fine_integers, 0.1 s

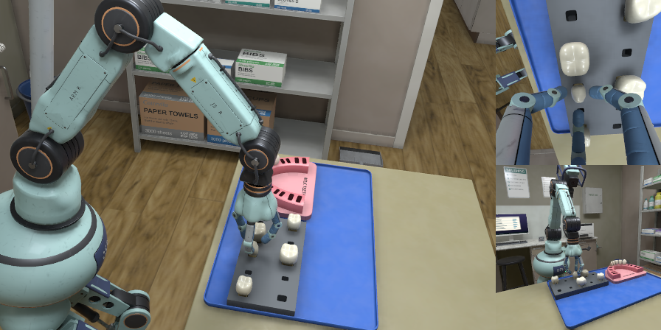R 410 -141 75, 0 0 -100, 60 -80 0, 37, tips 0 -27 146, 23 13 146, -23 14 146. Base. Camera 246 -971 905, 13 80 -59, 99 -13 5
40974,-14126,7519,29745,10001,5,3728,0,-2676,14622,2284,1304,14649,-2320,1356,14629,0,0,0

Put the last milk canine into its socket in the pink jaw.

40975,-14126,6019,29745,10002,14,2941,0,-2276,14622,1884,1104,14649,-1995,1196,14627,-15,-11,0
